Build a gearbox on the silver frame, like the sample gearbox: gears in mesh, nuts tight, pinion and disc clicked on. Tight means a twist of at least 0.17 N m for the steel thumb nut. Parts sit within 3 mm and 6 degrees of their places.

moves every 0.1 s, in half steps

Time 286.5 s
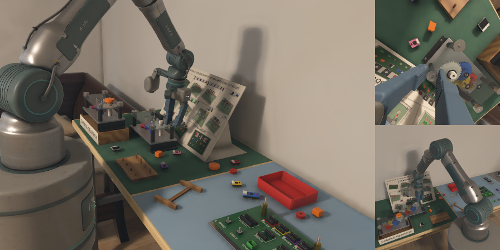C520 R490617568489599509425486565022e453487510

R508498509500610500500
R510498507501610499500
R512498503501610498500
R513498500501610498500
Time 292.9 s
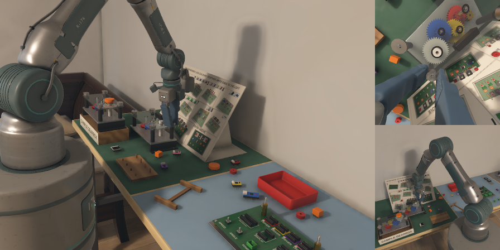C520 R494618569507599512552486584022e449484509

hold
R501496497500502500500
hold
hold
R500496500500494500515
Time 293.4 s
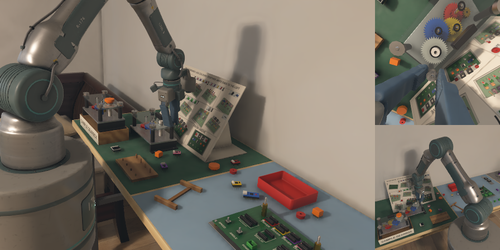C520 R494618569507599512554486583022e449484509

R499496503500484500508
R498494504502460499500
R492496502500436500500
R485496500500412500500
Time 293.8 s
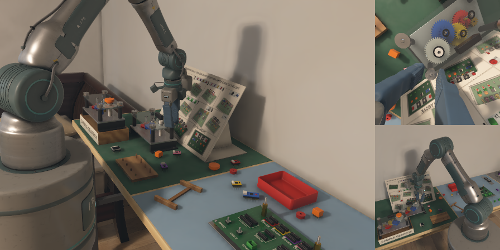C520 R494617570505599513536486592030e450484509

R483498499500394500500
R483498496502386500500
R484496495502384502500
R484496491499386502500
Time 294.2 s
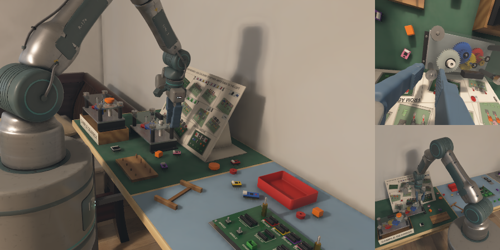C520 R490617570493599513453486587030e452485509

R486498488500386500500
R489498485500384500500
R492496483501384502500
R496496482500386500500
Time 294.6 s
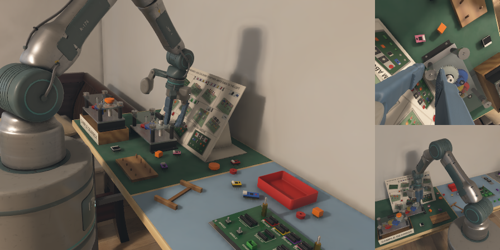C520 R488617567486599504404486522030e453488511

R498498482500386500500
R502498484500386500500
R505498485500386500500
R508496486498386499500
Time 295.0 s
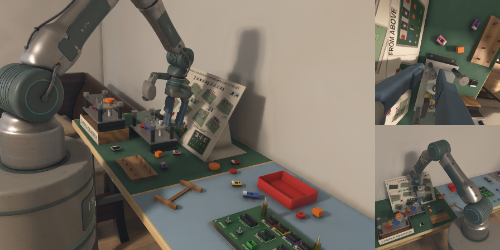C520 R489617564488599492419486443030e453489513

R509496487498386499500
R512498489500386500500
R512498493500390500500
R511496496500406500500
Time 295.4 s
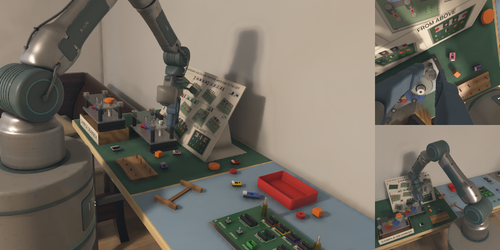C520 R492617562497599486488485402030e451489514

R508496501500428498500
R504496500500462498500
R500498498500488498500
R498498498
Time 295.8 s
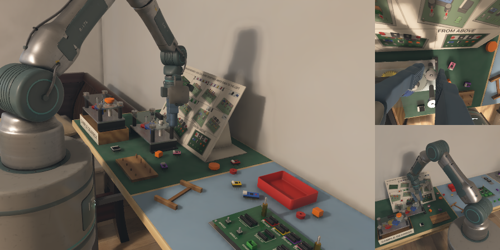C520 R493617563503599485521485403030e450489515

hold
R498496500500500500485
R498498500
R496500501502504500500
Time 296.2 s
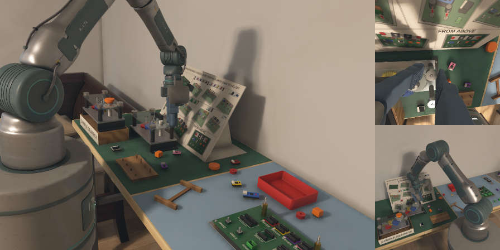C520 R493617563503599485521485403030e450489515

R494498501502518500500
R494496499500534500500
R492496499500556500500
R490496499500576500500
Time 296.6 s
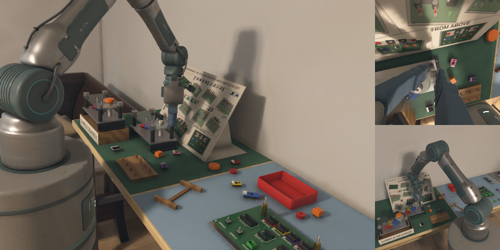C520 R492618563500599485504485401022e451489515

R488496500500592500504
R486496502500604500500
R487496505500610500500
R488496507500610500500
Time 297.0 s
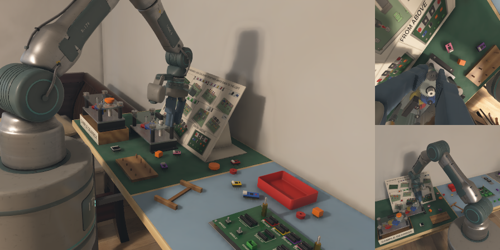C520 R490618564491599489439486422022e453490514

R491496508500608500500
R493496510500610500500
R495496511500610500500
R498496512500610500500
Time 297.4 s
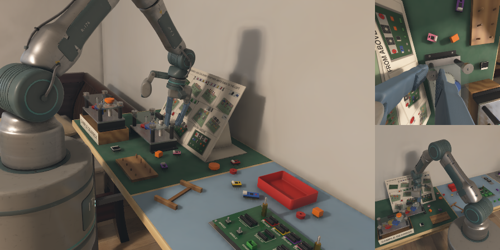C520 R489618566486599500401486501022e454489512

R500498512500610500500
R504498509500610500500
R506498508500610500500
R507498507500610500500
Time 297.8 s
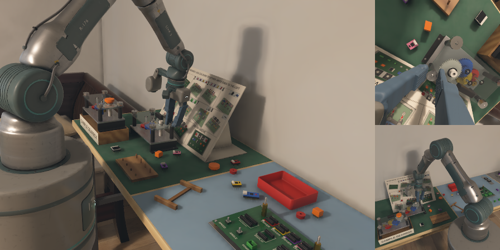C520 R490618568490599510432486572022e453486510

R509498505500608500500
R510498504500608500500
R511498500501610498500
R510498498500608498500
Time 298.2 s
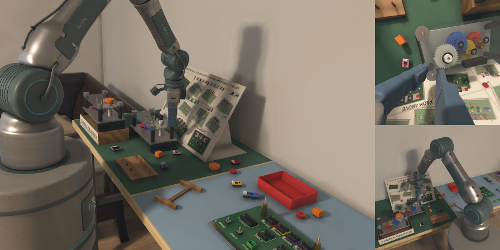C520 R492618569500599514506486599022e451484509

R508498496500590500500
R505498497500568500500
R503498497500538500500
hold
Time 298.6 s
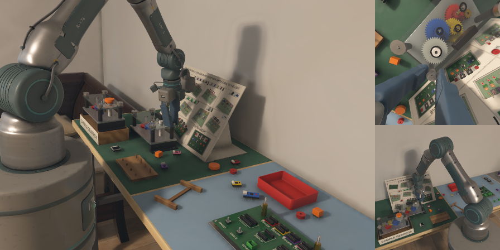C520 R494618569507599512553486583022e449484509

hold
hold
R500498500500494500515
R499496503500484500508
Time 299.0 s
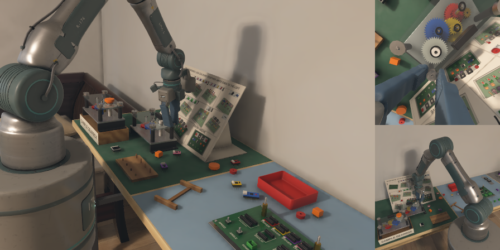C520 R494618569507599512553486584025e449484509

R495496503500462500500
R491498500500438500500
R487498501502412499500
R485498500502394499500
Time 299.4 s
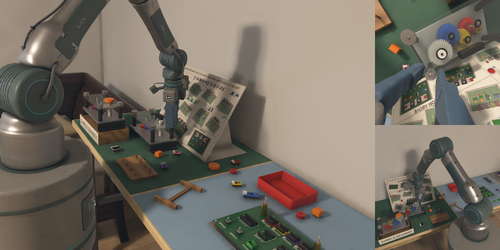C520 R493618570502599514513486598030e450484509

R483496496500386500500
R483496493500384500500
R484496491502384501500
R486498488501386503500
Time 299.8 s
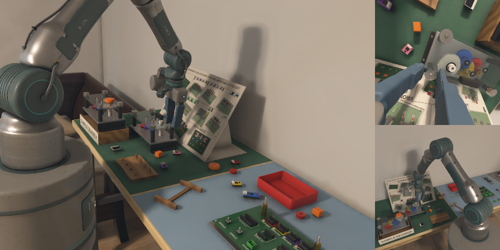C520 R490617569491599511435486575030e452486510

R489498485500386500500
R492498483500386500500
R496496482500386500500
R500498482500386500500
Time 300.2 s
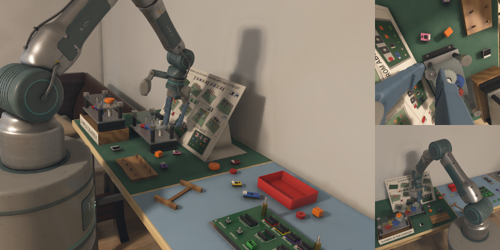C520 R488617566486599501401486502030e453488512

R502498484500384500500
R505496485500384500500
R506496485498386499500
R509496487498386499500
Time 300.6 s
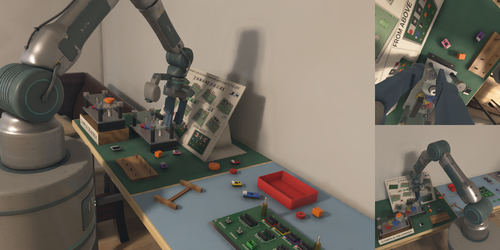C520 R489617563490599490433485427030e453489514

R512498492500386500500
R513498495502390499500
R511498496501408497500
R508496499500430498500
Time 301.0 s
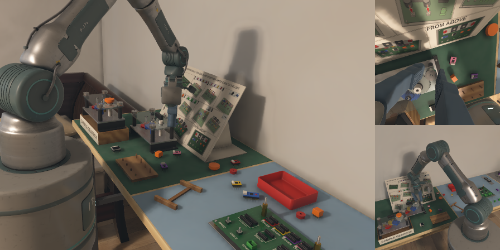C520 R492618562500599486504486401030e451489515

R504496498500460500500
R500498498500486500500
hold
hold
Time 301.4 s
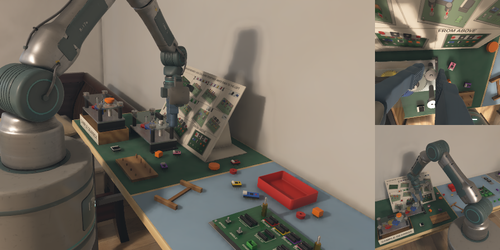C520 R493618562503599486521486403030e450489515

R498496502500502498486
R497496503500504500500
R496498501500516500500
R494498499500534500500
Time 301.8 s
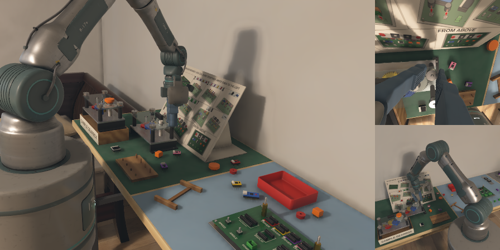C520 R493617563502599485516485402023e450489515

R492498499500556500500
R490498499500576500500
R488498500502594500493
R489498504502604500504
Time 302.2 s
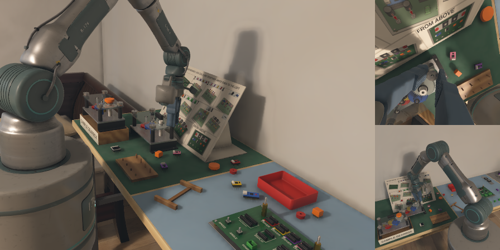C520 R491618563495599486465485408022e452490515

R489498506500608500500
R491498508500610500500
R493498510500610500500
R493498510500610500500
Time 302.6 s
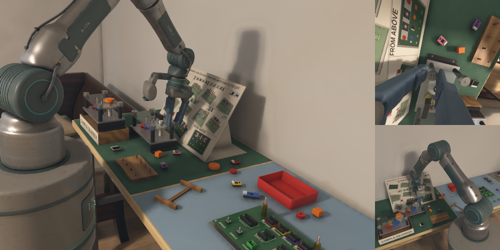C520 R489618565487599494409486461022e454489513

R495498511500610500500
R498498512500606500500
R500498510500590500500
R502498508500568500500
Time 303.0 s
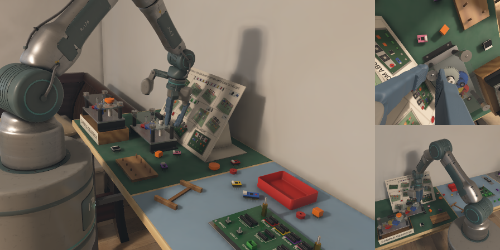C520 R489618567486599505407486534022e454488511

R499498504500538500500
hold
hold
hold
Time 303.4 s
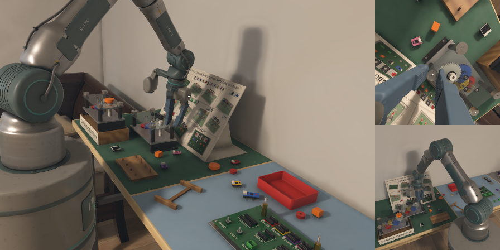C520 R489618568487599507414486550022e453487510

R498498501500514500492
R499498503500528500500
R502498503502536499500
R502498503502536499500
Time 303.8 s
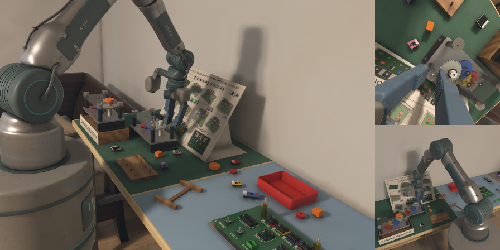C520 R490618568489599509424486564022e453487510

R503498503500536500500
R501498504500536500500
R502498504500536500500
R502498501501536498500
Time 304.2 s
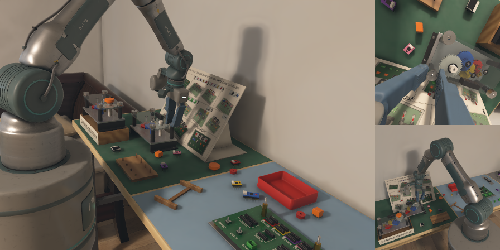C520 R490618569491599511444486582022e453486510

R502498501501532498500
R502498501500524500500
R500498500500516500500
R500498500500512500500
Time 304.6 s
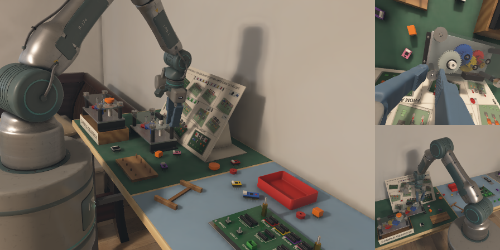C520 R491618569494599513460486590022e452485509

hold
hold
R499498497
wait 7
R499496497500500500515
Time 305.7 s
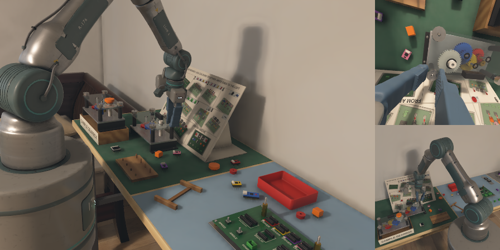C520 R491618569494599513462486592022e452485509

R499496497500500500508
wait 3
R499498497
R498496499
hold
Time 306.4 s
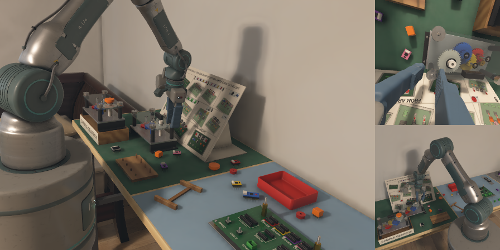C520 R491617569494599513462486592030e452485509

hold
R498494499
R498480499
R503464493501498498500
R525460467501488498500
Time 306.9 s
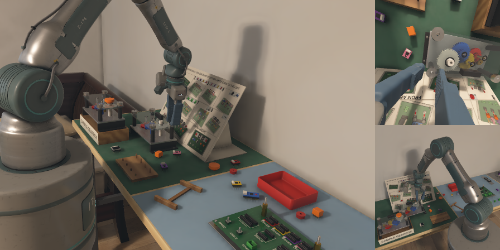C520 R491614569494599513462486591030e451484508

R550468439496474498500
R572494416495464497500
R582518405494458494500
R585532398494456494500
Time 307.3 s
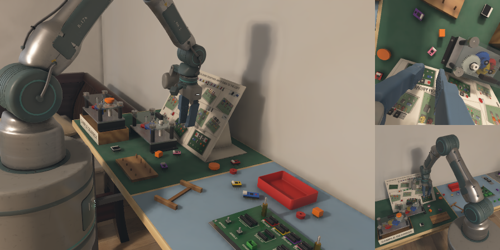C520 R505613553494599509441489580030e457483501

R586532397495456494500
R583532403495460493500
R578528411494462491500
R559520433495472494500
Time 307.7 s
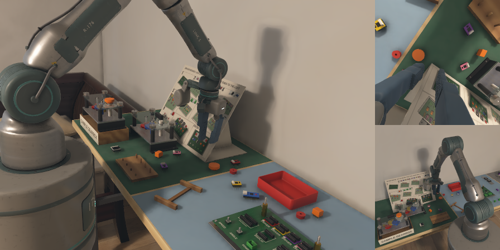C520 R523620533496600504419494559030e468487494

R535512457496482495500
R515504478
R504500491499498498500
hold
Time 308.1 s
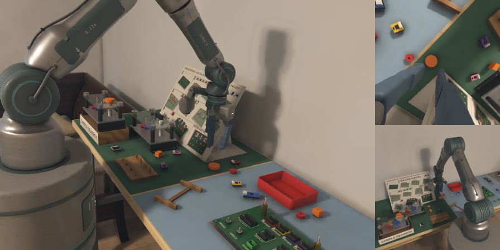C520 R527621527497600503415496552030e471488492

hold
R496508498500500500515
R494522494
R492542491
